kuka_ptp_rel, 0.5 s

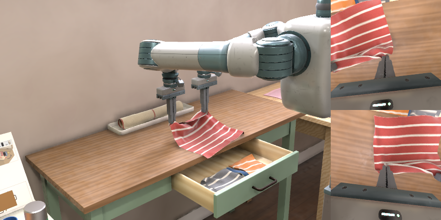R joints 85 19 -103 76 89 -74 -122, 689 -95 958, -1 0 -100, 1 100 0, 2. L joints 88 20 -109 76 93 -70 -125, 692 113 959, -1 0 -100, 1 100 0, 2. Torso joints 844. Base. Camera -589 1182 1622, 73 -59 -34, -64 -77 -4

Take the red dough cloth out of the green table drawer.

R: PTP_REL {A1 -4.78, A2 -7.29, A3 1.72, A4 -20.51, A5 1.01, A6 1.11, A7 -12.95}
R: GRIP(1.4)
L: PTP_REL {A1 -5.72, A2 -7.19, A3 2.32, A4 -20.64, A5 1.49, A6 -0.07, A7 -12.92}
L: GRIP(0.7)
